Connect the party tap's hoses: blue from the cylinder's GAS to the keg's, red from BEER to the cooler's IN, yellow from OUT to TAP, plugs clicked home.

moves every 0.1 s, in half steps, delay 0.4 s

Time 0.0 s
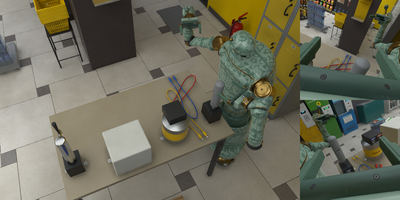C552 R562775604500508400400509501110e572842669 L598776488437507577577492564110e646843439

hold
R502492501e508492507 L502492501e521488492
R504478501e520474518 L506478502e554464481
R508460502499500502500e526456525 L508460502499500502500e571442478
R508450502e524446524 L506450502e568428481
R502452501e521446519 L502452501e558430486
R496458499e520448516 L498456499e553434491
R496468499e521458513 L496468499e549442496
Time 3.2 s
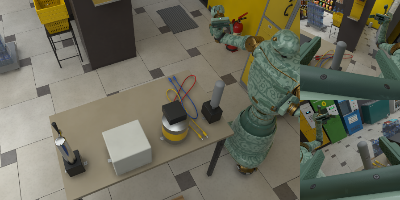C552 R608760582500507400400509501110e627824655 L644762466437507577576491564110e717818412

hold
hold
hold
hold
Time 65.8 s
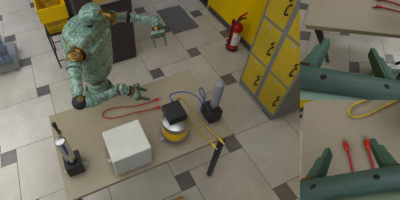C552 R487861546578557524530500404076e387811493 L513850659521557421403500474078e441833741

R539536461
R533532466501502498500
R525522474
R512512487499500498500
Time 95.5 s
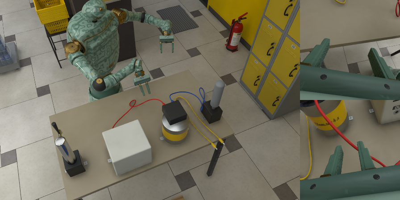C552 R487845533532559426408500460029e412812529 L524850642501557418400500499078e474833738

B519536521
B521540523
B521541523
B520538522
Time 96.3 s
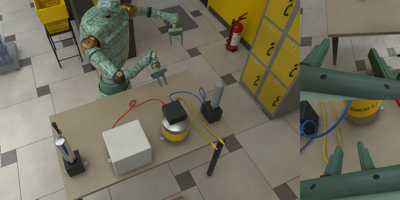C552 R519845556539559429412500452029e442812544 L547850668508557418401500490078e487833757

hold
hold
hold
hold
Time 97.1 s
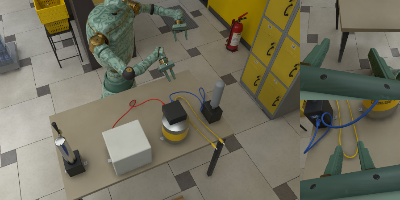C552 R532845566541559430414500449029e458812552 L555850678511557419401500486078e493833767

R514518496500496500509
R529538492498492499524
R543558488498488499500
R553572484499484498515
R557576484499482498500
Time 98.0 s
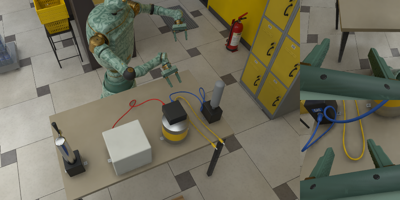C552 R540857563547558433418500443068e459816555 L555850678511557419401500486078e493833767

R504506499500496500500
hold
hold
R507522492501498498460
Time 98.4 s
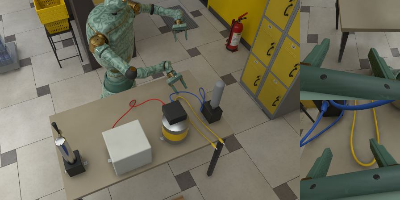C552 R550870561553558438424500435075e461819560 L555850678511557419401500486078e493833767

R514546481501498498460
R516560480500498500460
R513562483500498500484
R508552488
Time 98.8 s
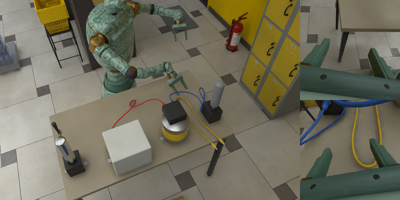C552 R551872560554558439425500433075e461819560 L555850678511557419401500486078e493833767

R504538493
R502520499
hold
hold
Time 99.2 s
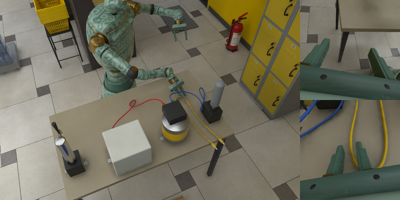C552 R555884556555557440426500433024e462823565 L555850678511557419401500486078e493833767

R498500501500498500476
hold
hold
hold
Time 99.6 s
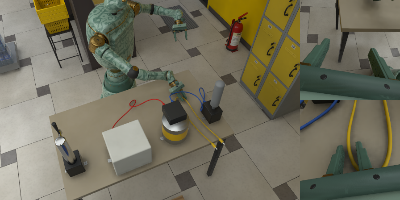C552 R556889555556557440426500432024e463826568 L555850678511557419401500486078e493833767

hold
hold
R488486519500496500500e495490482
R473470540502490501500
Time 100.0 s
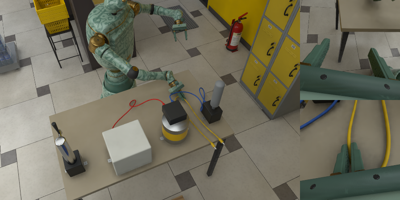C552 R555889555556557440427500432006e463826567 L555850678511557419401500486078e493833767

R458456550500484500500
R446448555500480500500
R435444558500474500500
R428442560500468500500
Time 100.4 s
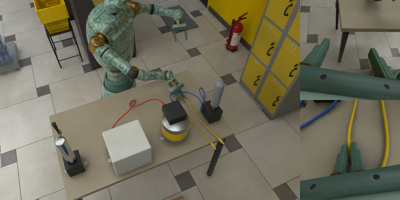C552 R555889556556557440427500431006e462825566 L555850678511557419401500486078e493833767

R426442553500466500500e451464439
R424444552500464500500
R424444552498464499500
R426444551498464499500
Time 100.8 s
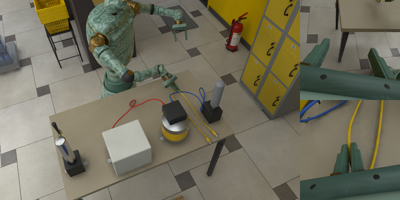C552 R543878569566558451440500420006e454821552 L555850678511557419401500486078e493833767

R435454543500470500500
R451464531500478500500
R474480517500488500500
hold
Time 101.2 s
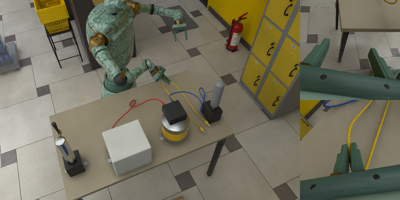C552 R526865580576557470463501407006e443814540 L555850678511557419401500486078e493833767

hold
hold
hold
hold
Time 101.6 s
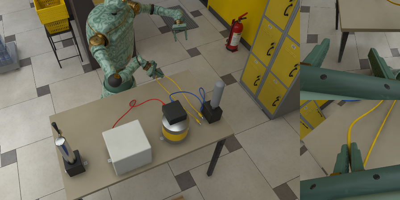C552 R515858587580557483479501402006e436810535 L555850678511557419401500486078e493833767

hold
R502498501
hold
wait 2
B499499500
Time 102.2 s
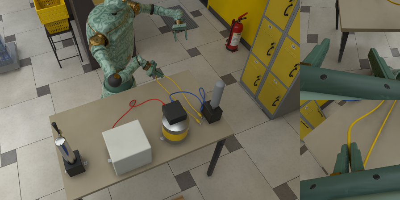C552 R515858587580558483479501402006e436810535 L555850678511557419401500486078e493833767

B497497499
B494493498
B490488496
B486484495
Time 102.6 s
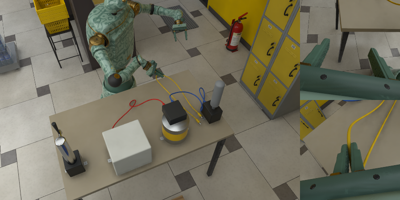C552 R515858587580557483479501402006e436810535 L555850678511557419401500486078e493833767

B482481494
B479477493
B477474493
B474471492
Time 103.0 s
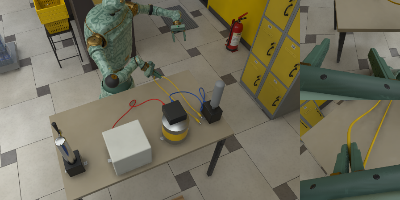C552 R510858585580558483478501402006e432810534 L550850675510557419401500487078e490833765

B471468490
B469466489
B467463489
B465461489
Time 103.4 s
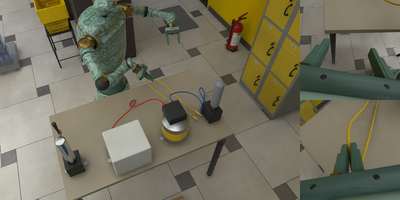C552 R495858578580558481476501403006e417810529 L537850667509557419401500489078e480833759

B463459488
B463459488
B462458488
B461457487
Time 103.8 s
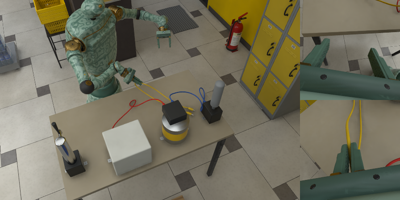C552 R472858568579558478473501404006e394810522 L517850656506557418400500492078e464833750

B461458487
B461458487
B463458488
B464459488
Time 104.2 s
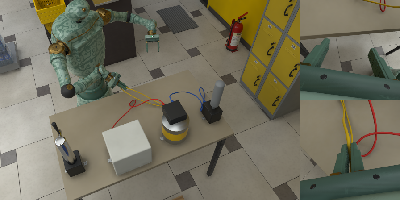C552 R445858557578558476470501405006e365810514 L494850644503557418400500496078e444833740

B465461488
B466463489
B468465490
B471468490
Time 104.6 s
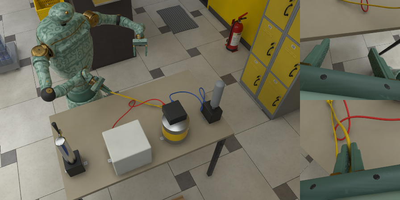C552 R421858549577557473466501406006e335810508 L472850634500557418400500499078e423833730

B473470491
B476473492
B479477493
B482480494
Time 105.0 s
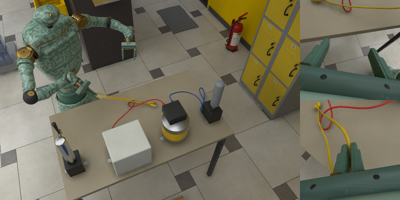C552 R393858540576557470463501407006e309810503 L447850623497557418400500503078e404833722

B485483495
B489488496
B492492498
B496495499
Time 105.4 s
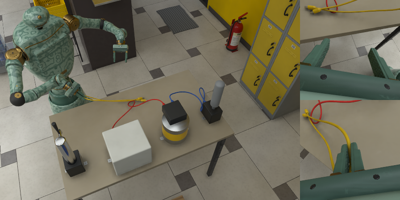C552 R376858536576557468461501408006e290810500 L432850617495557418400500506078e391833717

hold
R500500500
hold
hold
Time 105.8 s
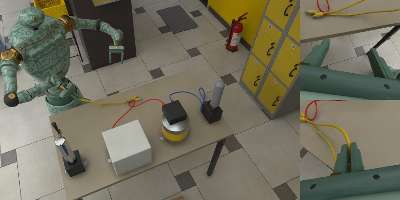C552 R368858534575557468460501408006e281810499 L426850615495557418400500506078e384833714

hold
hold
R492504491498490499500
R484508483499480498500
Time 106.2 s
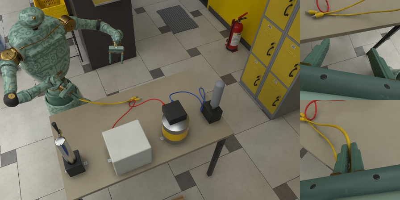C552 R368858534575557467460501408006e280810499 L425850614494557418400500507078e383833714

R477514472499472496500
R472516469497466495500
R468518467497462495500
R466518467499462496500
R467518465499462496500
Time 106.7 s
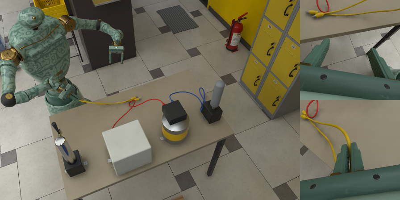C552 R367859532578557473466500406006e275808497 L426850614494557418400500507078e383833714

R466518467499462496500
R464520466499462496500
R463522464501462496500
R462526459501462498500
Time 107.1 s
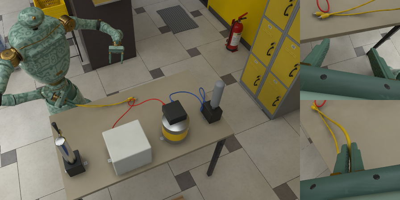C552 R361863525584554494492500400006e257804495 L426850614494557418400500507078e383833714

R459532454500462500500
R455540449499462502500
R453546442499464504500
R452554438498466508500
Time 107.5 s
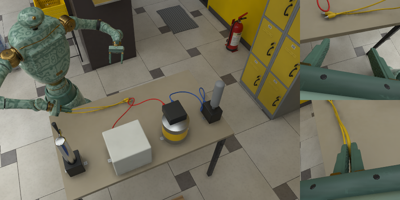C552 R354867517584551518521500402006e246802496 L425850614494557418400500507078e383833714

R454556438495470509500
R462548445495476509500
R471538458496484507500
R484520478497492503500
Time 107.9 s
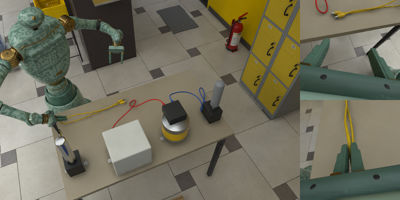C552 R345875508577551538545500410006e246805496 L425850614494557418400500507078e383833714

hold
R500498500
hold
hold
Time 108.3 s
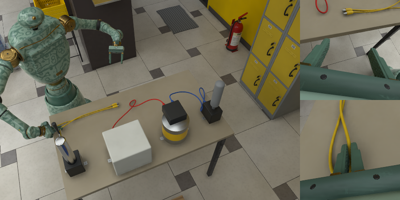C552 R336887494564557552563500422006e254809496 L426850614494557418400500507078e383833714

R525500507500502500500
R551500517499504502500
R566500522499506502500
R571498521500508500500e542502500
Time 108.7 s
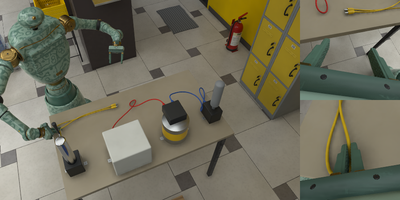C552 R335887493563557552564500423006e254810496 L426850614494557418400500507078e383833714

R565498520500508500500e541500502
R554498516500508500500
R533498510
hold
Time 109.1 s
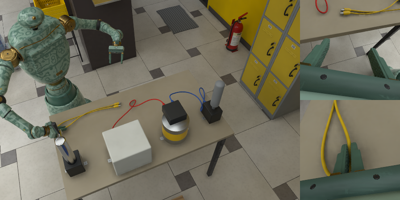C552 R345888496564558551562500421006e260811496 L426850614494557418400500507078e383833714

hold
hold
hold
hold
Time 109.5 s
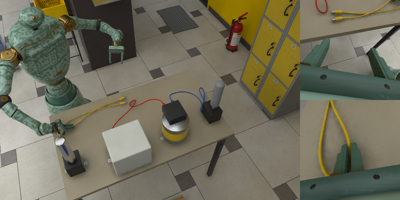C552 R356888499566558548558501418006e267811497 L426850614494557418400500507078e383833714

R500500500500500500524
hold
R499498502
hold
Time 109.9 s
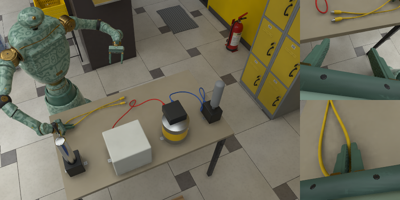C552 R356888499567558547558501418006e267811497 L426850614494557418400500507078e383833714

R494488498
R488468492
R491450503500504500507
R504440528500512500500
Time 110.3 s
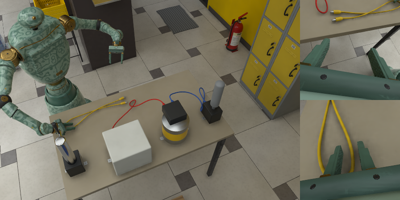C552 R356888500567558547558501418030e267811497 L426850614494557418400500507078e383833714

R520444552498518499509
R530454567498522499500
R535466577501524498511
R537478584501524498500
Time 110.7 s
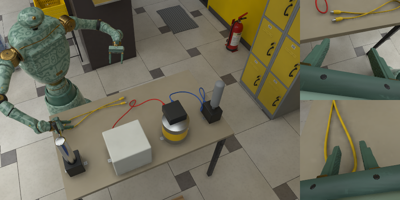C552 R355880500568558545555501417037e263807495 L425850614494557418400500507078e383833714

R535488586500526500512
R533496585500526500500e558484503
R526502575500522500506e553502505
R518506560500518500500e546512507
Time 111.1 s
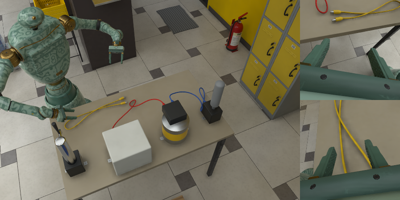C552 R361871515575558533540500409057e260799494 L425850614494557418400500507078e383833714

R512502537501512498500e532508505
R506500516e514504502
hold
hold
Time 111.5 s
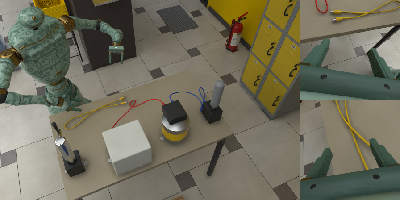C552 R368871533579558519523500403075e271795495 L426850614494557418400500507078e383833714

R498500499
B501500501
B504501505
B508502511
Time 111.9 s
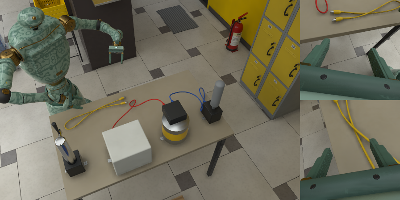C552 R369871536580557516520500402075e275797495 L426850614494557418400500507078e383833714

B512504516
B516505520
B520506525
B522507529
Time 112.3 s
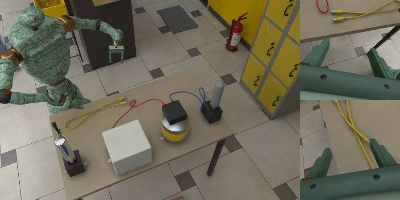C552 R370871536580557517521500402075e277797495 L427850615495557418400500506078e384833714

B524507531
B526508533
B527508535
B527508534
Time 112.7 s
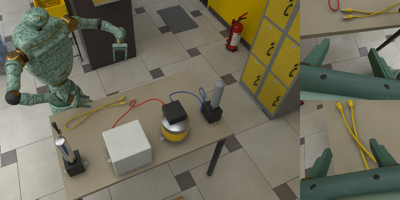C552 R382871539579557522526500404075e291797492 L433850621500557418400500500078e385833718

B526508533
B525508532
B523507529
B520506525
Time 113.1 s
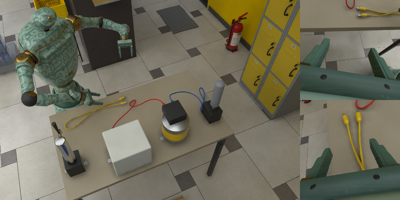C552 R404871546576557530537500407075e316797489 L446850633509557419401500488078e386833723

B516505521
B513503517
B509502511
hold
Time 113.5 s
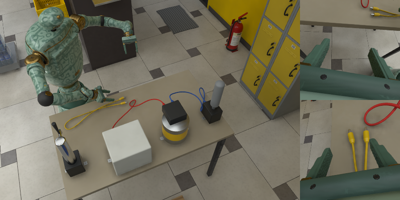C552 R420871553573557537545500411075e340797489 L455850643516557420402500480078e388833728

hold
hold
hold
hold
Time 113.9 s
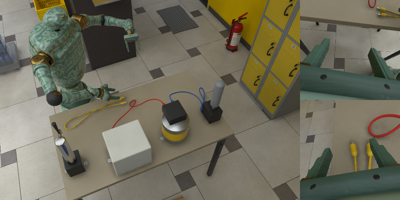C552 R430871557571557541550500413075e353797490 L459850649520557421403500475078e388833731

R513522506500500500460
R524544511499498502460
R527560514499498504460
R523562513499498502489
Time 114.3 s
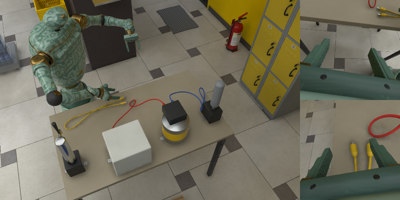C552 R430871557571557541549500413075e353797490 L459850649520557421403500475078e388833731

R514554508
R507540504
R502522501
R500508500
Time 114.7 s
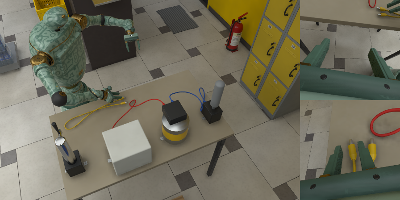C552 R435881560570559541551500414029e358803493 L459850649520557421403500475078e388833731

hold
R498500501500500500471
hold
hold
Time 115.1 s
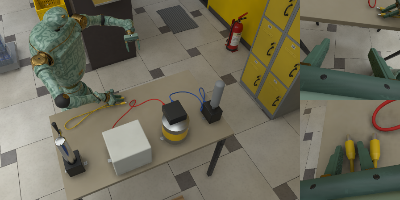C552 R436888561570559541551500414029e359811496 L459850649520557421403500475078e388833731

hold
R500498500
hold
hold
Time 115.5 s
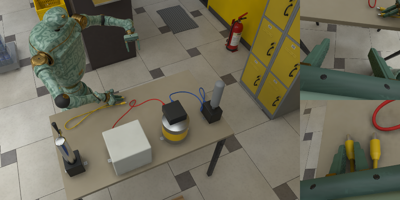C552 R436889561570559541551500414016e359811496 L459850649520557421403500475078e388833731

hold
R497472497
R493444494501504498500
R487430481502512494500
R479428471503520490500
R482440461504528487500
R488454457507534485500
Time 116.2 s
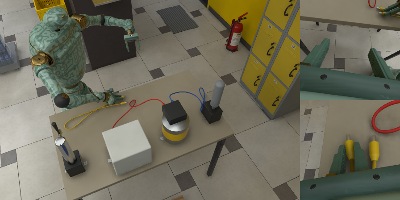C552 R436884560570558541550500414016e359809495 L459850649520557421403500475078e388833731

R493462454507536485500
R493464454505534485500
R493470454503534484500
R492474456505536485500
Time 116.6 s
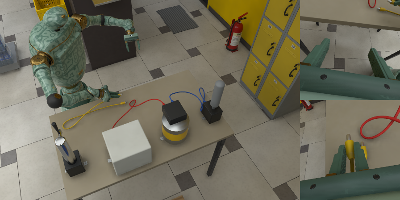C552 R432871553580552529535499406016e352803489 L459850649520557421403500475078e388833731

R496478457504538487500
R501480456503538489500
R502484457503536490500e506520508
R505490456502536492500e512520510
